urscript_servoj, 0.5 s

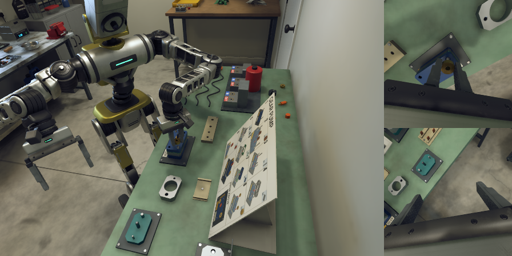R joints 55 78 -33 118 -103 91 37, 439 -371 1064, 47 -2 -88, -6 -100 0, 110. L joints 81 12 -80 87 -99 98 61, 439 -7 949, 0 0 -100, -23 -97 0, 25. Torso joints 408. Base. Camera 994 -357 1558, -61 46 -65, 65 76 -6
servoj([0.9593, 1.3596, -0.5739, 2.0607, -1.8013, 1.5907, 0.6466]) # right
rq_move(0) # right
servoj([1.4218, 0.2039, -1.3934, 1.5230, -1.7209, 1.7085, 1.0629]) # left
rq_move(198) # left
set_torso([0.408])
set_base([0.000, 0.000, 0.0000])

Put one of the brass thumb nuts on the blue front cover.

servoj([1.4103, 0.2033, -1.4024, 1.5180, -1.7316, 1.6959, 1.0585]) # left
rq_move(221) # left
